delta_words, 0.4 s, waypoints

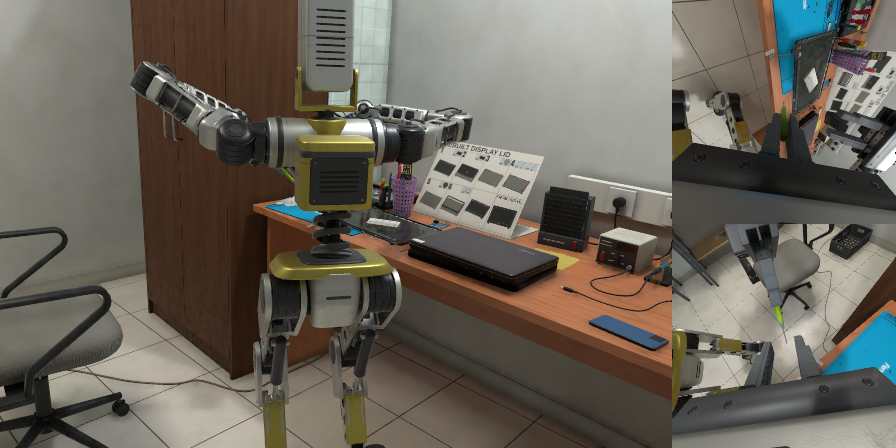R -46 323 1775, -69 71 -17, -24 0 97, 30. L -152 359 1745, 68 71 17, 66 -70 27, 10. Base. Camera 1320, 1 29 96, 100 -4 0

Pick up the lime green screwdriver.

R right 0 L left 99 down 7 near 43 tipnear 15 ccw 15 tipleft 10 close 10 B500500500
